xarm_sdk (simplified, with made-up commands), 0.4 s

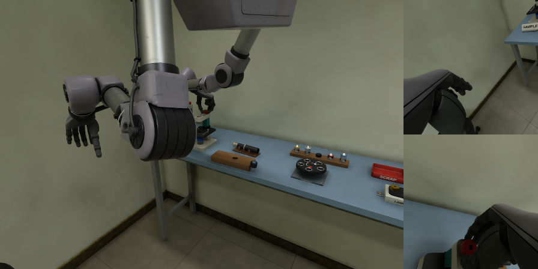R 489 -365 189, 1 0 -100, -36 -93 0, 22, tips 13 27 124, 22 64 125, 5 64 125, -12 43 56, -28 40 51. L 331 301 256, 1 -1 -100, -99 14 -1, 96, tips 15 12 123, 26 -105 124, 5 -106 125, -16 -106 122, -40 -102 103. Base. Camera -405 537 561, 67 -64 -37, -71 -71 -4
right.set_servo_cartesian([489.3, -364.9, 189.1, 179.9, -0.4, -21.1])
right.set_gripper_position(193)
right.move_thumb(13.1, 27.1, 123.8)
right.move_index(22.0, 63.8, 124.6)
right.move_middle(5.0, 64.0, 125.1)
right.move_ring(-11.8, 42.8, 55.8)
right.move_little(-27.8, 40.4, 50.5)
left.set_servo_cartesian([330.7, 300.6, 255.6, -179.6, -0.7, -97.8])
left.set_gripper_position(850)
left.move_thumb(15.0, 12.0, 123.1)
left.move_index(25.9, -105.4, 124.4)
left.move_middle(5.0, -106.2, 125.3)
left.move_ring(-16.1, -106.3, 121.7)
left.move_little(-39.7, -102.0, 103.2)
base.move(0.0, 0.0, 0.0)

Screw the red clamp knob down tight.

right.set_servo_cartesian([488.9, -365.4, 188.1, 179.7, -0.2, -28.9])
right.set_gripper_position(63)
right.move_thumb(20.8, 48.2, 117.6)
right.move_index(21.1, 57.4, 122.7)
right.move_middle(5.0, 54.0, 120.9)
right.move_ring(-11.6, 42.9, 55.8)
right.move_little(-27.6, 40.5, 50.5)
left.set_servo_cartesian([330.5, 300.6, 255.7, -179.6, -0.7, -97.8])
base.move(0.3, 0.0, 0.0)
